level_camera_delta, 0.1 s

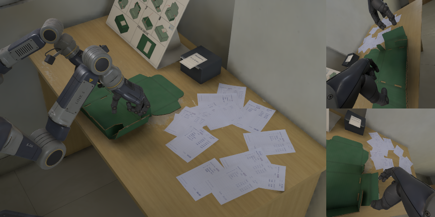R -109 933 1026, -18 98 2, 97 17 17, 65, tips 15 5 125, 24 84 126, 7 85 125, -10 40 66, -22 39 60. L -251 979 1201, 1 100 3, -98 1 22, 32, tips 16 -14 111, 16 -79 109, 6 -43 75, -10 -40 66, -21 -39 60. Base. Camera 1060, 0 67 74, 100 0 0

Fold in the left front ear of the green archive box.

R488497513504462498485t500509500i500489500m500488500r500500500l500500500 L482501503501468499498t499498498i500501500m500500500r500500500l500500500
